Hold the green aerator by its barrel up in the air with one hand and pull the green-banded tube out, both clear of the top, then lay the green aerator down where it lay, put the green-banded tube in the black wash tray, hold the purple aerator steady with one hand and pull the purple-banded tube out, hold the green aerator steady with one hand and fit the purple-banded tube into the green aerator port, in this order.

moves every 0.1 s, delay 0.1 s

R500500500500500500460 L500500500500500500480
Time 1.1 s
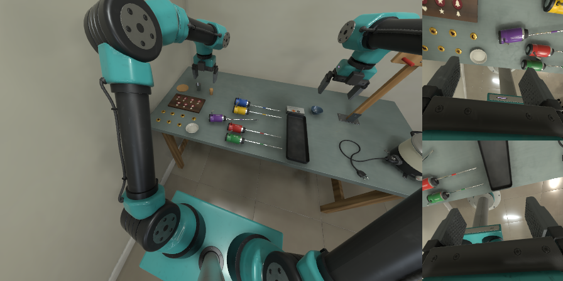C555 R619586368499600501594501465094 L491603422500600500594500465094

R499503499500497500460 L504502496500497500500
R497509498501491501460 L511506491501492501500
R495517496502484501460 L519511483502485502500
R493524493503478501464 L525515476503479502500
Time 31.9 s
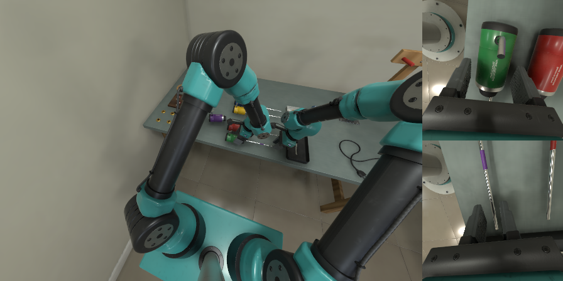C555 R588657356471595509528500596024 L537657370466594505527505596063

R517451495 L508451500
R515458496 L507458501
R512468497 L505468501
R508481498 L503480501
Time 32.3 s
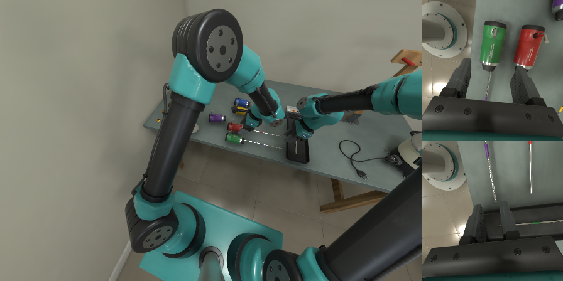C555 R595638354471595509528500596024 L540637370466594505527505596063

R503492499
L500499500
hold
hold
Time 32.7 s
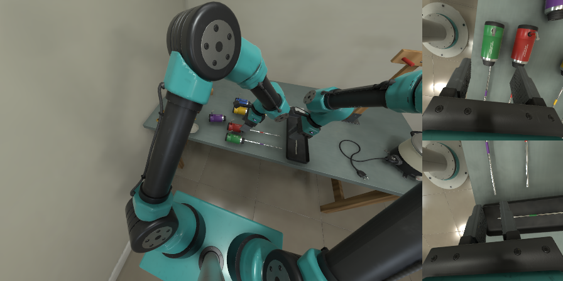C555 R596635354470595508527500596024 L540634370466594504527505596063

hold
hold
hold
hold
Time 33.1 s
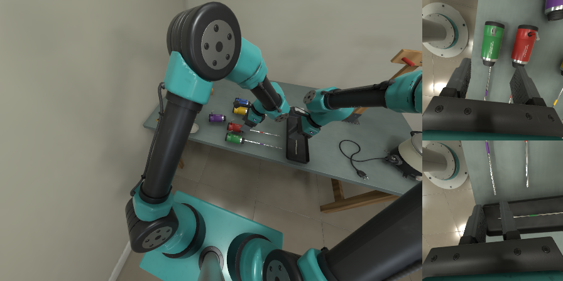C555 R596635354470595508527500596024 L540634370466594504527505596063

hold
hold
hold
hold
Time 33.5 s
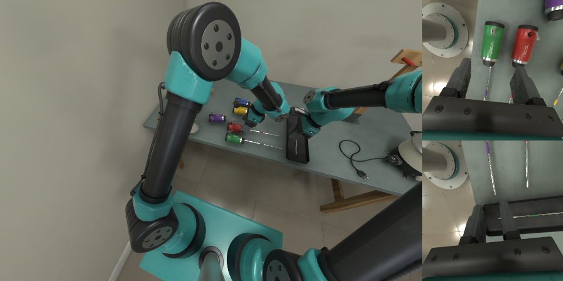C555 R596635354470595508527500596024 L540634370466594504527505596063

done
